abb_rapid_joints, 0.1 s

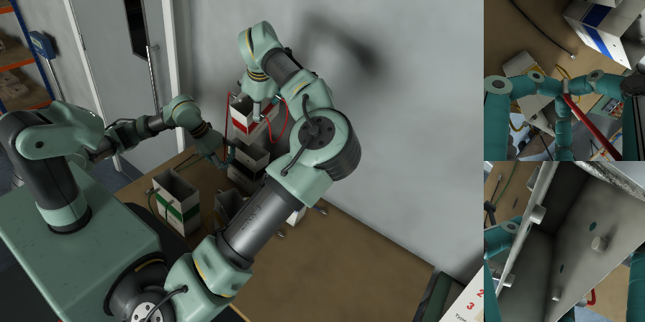R joints 131 16 -102 83 -95 87 -47, 562 1 1341, 42 21 -88, 2 -98 -22, 67, tips 0 -49 147, 34 19 146, -29 21 145. L joints 61 31 -45 116 -148 113 15, 515 74 1094, 30 -46 -83, 90 -15 41, 6, tips 0 14 132, 10 -6 132, -7 -5 132. Torso joints 453. Base. Camera -44 -408 1801, 59 44 -68, 64 -76 6
T_ROB_R: MoveAbsJ [130.7,15.7,-102.1,82.9,-94.9,87.2,-47.1], vmax, fine, tool0;
T_ROB_R: g_MoveTo 66.8;
T_ROB_R: Set_thumb [0.0,-49.2,146.5];
T_ROB_R: Set_index [33.8,19.1,145.6];
T_ROB_R: Set_middle [-29.4,21.2,144.5];
T_ROB_L: MoveAbsJ [60.6,31.4,-44.6,115.9,-147.9,113.3,15.4], vmax, fine, tool0;
T_ROB_L: g_MoveTo 6.5;
T_ROB_L: Set_thumb [0.0,13.6,131.9];
T_ROB_L: Set_index [9.5,-6.0,131.9];
T_ROB_L: Set_middle [-7.2,-5.2,131.7];
Set_torso [453.1];
Set_base [0.0,0.0,0.0];

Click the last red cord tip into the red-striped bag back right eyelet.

T_ROB_R: g_MoveTo 52.2;
T_ROB_R: Set_thumb [0.0,-37.1,145.0];
T_ROB_R: Set_index [30.5,10.3,143.8];
T_ROB_R: Set_middle [-27.1,14.6,143.5];
T_ROB_L: MoveAbsJ [60.5,32.2,-44.0,116.3,-147.2,112.7,14.1], vmax, fine, tool0;
T_ROB_L: g_MoveTo 0.0;
T_ROB_L: Set_thumb [0.0,-1.0,121.7];
T_ROB_L: Set_index [-8.4,5.0,114.9];
T_ROB_L: Set_middle [9.8,5.9,115.5];
